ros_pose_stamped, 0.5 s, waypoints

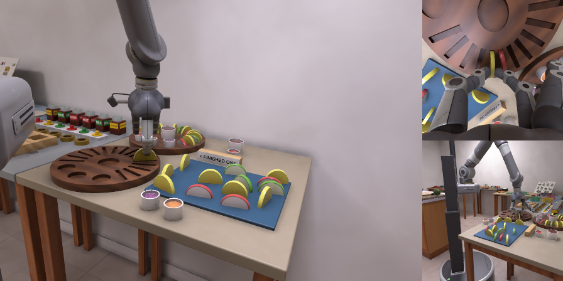R 441 -322 69, 10 -2 -99, 99 -13 10, 5, tips 0 -16 176, 30 114 166, 0 13 178, -30 114 166. Base. Camera -326 -196 333, 88 -38 -29, -38 -92 7
pose: {position: {x: 0.4412, y: -0.3220, z: 0.0694}, orientation: {x: 0.750, y: 0.659, z: 0.034, w: 0.040}}
gripper: {position: 0.0050}
thumb: {thumb_x: 0.0000, thumb_y: -0.0157, thumb_z: 0.1758}
index: {index_x: 0.0303, index_y: 0.1143, index_z: 0.1656}
middle: {middle_x: 0.0000, middle_y: 0.0126, middle_z: 0.1784}
ring: {ring_x: -0.0303, ring_y: 0.1143, ring_z: 0.1656}
base: {forward: 0.0000, left: 0.0000, turn_left: 0.000}

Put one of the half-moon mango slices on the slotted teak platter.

pose: {position: {x: 0.4412, y: -0.3219, z: 0.0591}, orientation: {x: 0.750, y: 0.659, z: 0.034, w: 0.040}}
gripper: {position: 0.0000}
thumb: {thumb_x: 0.0000, thumb_y: -0.0134, thumb_z: 0.1752}
index: {index_x: 0.0303, index_y: 0.1142, index_z: 0.1657}
middle: {middle_x: 0.0000, middle_y: 0.0106, middle_z: 0.1779}
ring: {ring_x: -0.0303, ring_y: 0.1142, ring_z: 0.1657}
